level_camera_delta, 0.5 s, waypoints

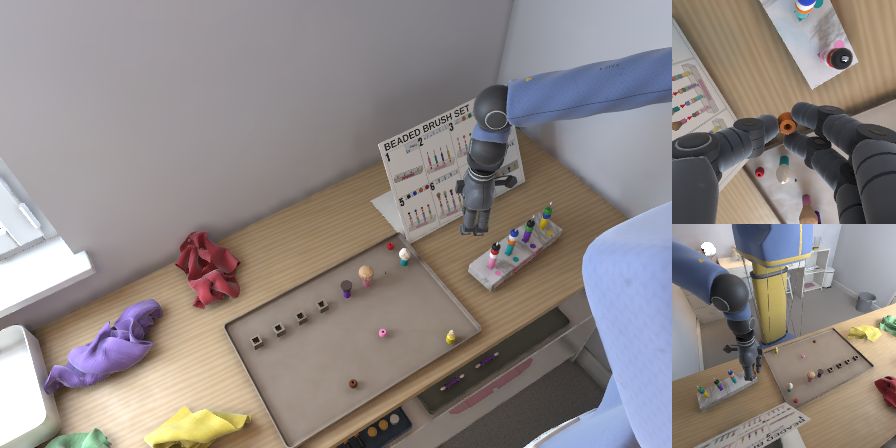R 261 1092 844, -1 100 4, 2 4 -100, 7, tips 0 -16 177, 15 16 178, -15 11 178. Base. Camera 1258, -5 79 61, 100 6 0

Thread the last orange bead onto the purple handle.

R618476523500477499493t500504498i500496499m500498499 B500500500
